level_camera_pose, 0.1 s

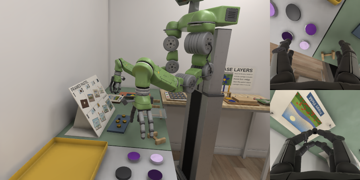R -168 389 1379, -19 98 -8, 69 7 -72, 10, tips 18 -13 146, 18 13 146, -18 7 143, -18 -7 143. L 38 339 656, 0 100 0, -32 0 95, 126, tips 18 74 147, 18 -74 147, -18 -74 147, -18 74 147. Base. Camera 478, 1 26 97, 100 -4 0
R458597595481598492569507428010t500500500i500500500m500500500r500500500 L509585414500600500468500595126t500500500i500500500m500500500r500500500 B500500500

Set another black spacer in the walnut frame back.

R451598607474597495548508413000t500506498i500492497m500498499r500501499
